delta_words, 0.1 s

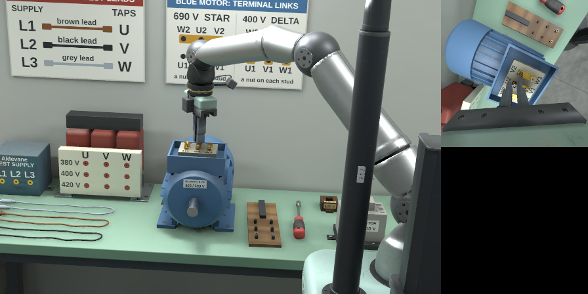R -38 555 1629, 0 100 0, 45 0 -89, 9. Camera 800, 1 34 94, 100 -4 0

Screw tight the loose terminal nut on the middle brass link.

R right 0 cw 30 close 9
